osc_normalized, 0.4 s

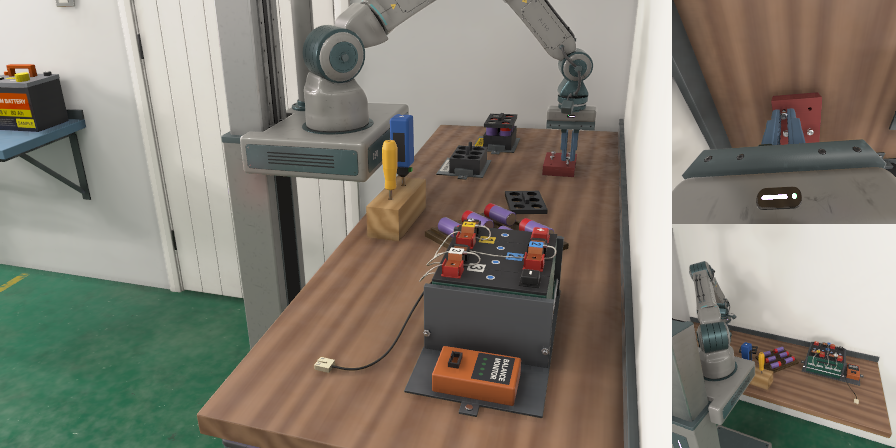R 557 291 50, 1 0 -100, -100 0 -1, 9. Base. Camera 615 -1373 583, -35 85 -40, 93 36 -6

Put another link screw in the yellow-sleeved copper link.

[-0.013, -0.089, 0.303, 0.000, 0.000, 0.000, 1.00, 0.000, 0.000, 0.000]
